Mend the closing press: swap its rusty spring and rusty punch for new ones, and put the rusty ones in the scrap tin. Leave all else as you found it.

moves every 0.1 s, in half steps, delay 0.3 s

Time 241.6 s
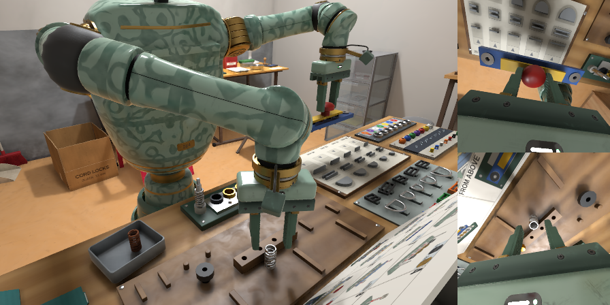C525 R516582338500600500400500496042e448508353 L567556441500600500420500440042e579497513

R500508500
hold
hold
R498498500500500500460
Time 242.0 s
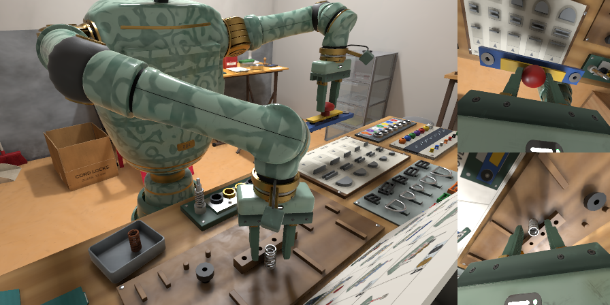C525 R516588338500600500400500496042e449512354 L567556441500600500420500440042e579497513

R498498500500500500460
R498498500500500500475
hold
R498496502
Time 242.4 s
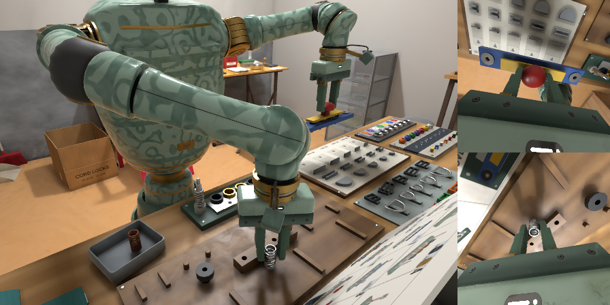C525 R516588338500600500400500496019e449512354 L567556441500600500420500440042e579497513

R498484502
R498464500
R500436500
R499414504
R501402520500498500500
